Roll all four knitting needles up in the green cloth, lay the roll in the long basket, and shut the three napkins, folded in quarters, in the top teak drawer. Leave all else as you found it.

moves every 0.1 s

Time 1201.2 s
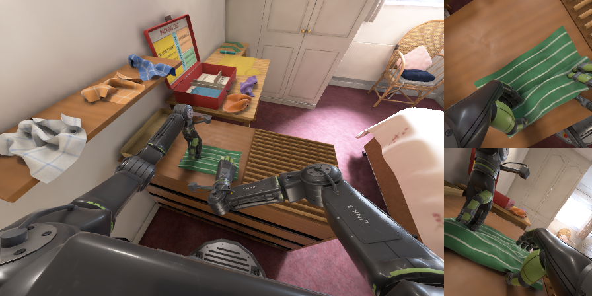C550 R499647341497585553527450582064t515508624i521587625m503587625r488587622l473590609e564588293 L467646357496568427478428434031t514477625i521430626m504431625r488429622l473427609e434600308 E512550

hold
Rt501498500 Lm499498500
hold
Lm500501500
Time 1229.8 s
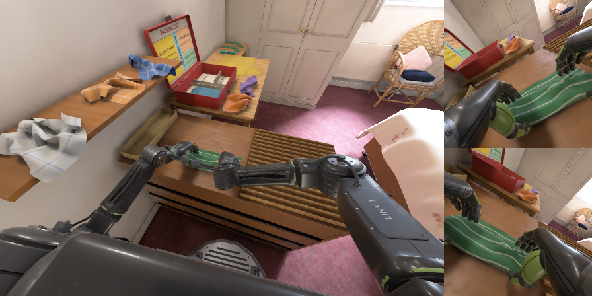C550 R499643341488597523531482593056t515511624i521582625m504582625r488583621l473585609e572581295 L465643352524597511469518407056t515489624i521418626m504418625r488418621l472415609e407618263 E512550

R500509495506500498500 L500509495505500498500
R500508497503500499500t500501500e495503499 L500508497503500499500t500498500m500501500
R500508499502500500500 L500508498502500500500t500499500i500501500
R500507499t500502500r500499500l500499500 L500507498502500500500t500499500i500500499r500501500l500501500
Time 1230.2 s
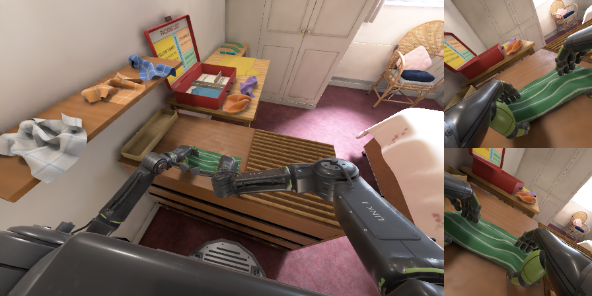C550 R499648340489595528531477592055t515512624i521582625m504582625r488583621l473585609e570584295 L465648351525596515469523408055t515488624i521418626m504418625r488418621l472415609e407619258 E512550

R500507498501500499500t500501500 L501506499i500501500
R501504499 L501504499501500499500
R501502499
L500500499
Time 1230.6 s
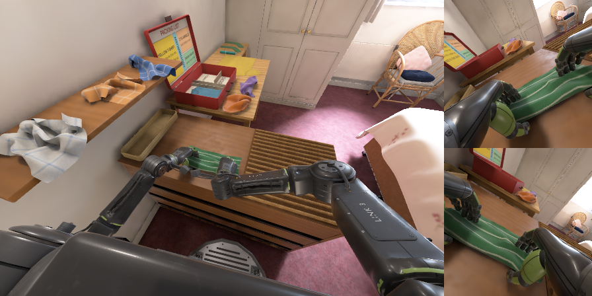C550 R499649340490595528530476592054t515512624i521582625m504582625r488582621l473584609e569585294 L465649351526595516470524408054t515488624i521419626m504418625r488418621l472416609e407619257 E512550

hold
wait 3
R501499500t500503500i500499500m500499500r500494500l500495500 L501499500499500501500t500497500i500502500m500501500r500506500l500506500
R501500500499500501500t501507500i500496500m500498500 L501500500498500501500t500493500i500504500m500502500
R501500501497500501500t500501500i500499500m500499500 L501500500498500501500t500498500i500501500m500501500
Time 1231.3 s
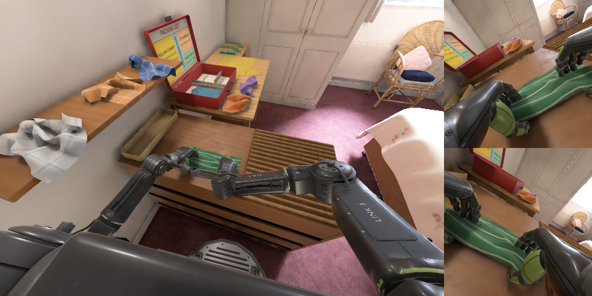C550 R499650340489595528530477592050t515515624i521580625m504581625r488577621l473579609e569585294 L465650352525596515469523408050t515485624i521421626m504419626r488423621l472421609e407619258 E512550

R501501500497500501500t500505500i500497500m500498500r500498500l499497500 L501500500498500501500t500495499i500503499m500503499r500503500l500503500
R501500500498500501500t500503500i500495500m500495500 L501500501498500501500t499497500i500504500m500505500r500501500l500501500
R501500500m500495500 Li500504500m500505500
Ri500499500m500499500r500497500l500497500 L501500499499500500500t500499500i500501500m499500500r500503500l500502500
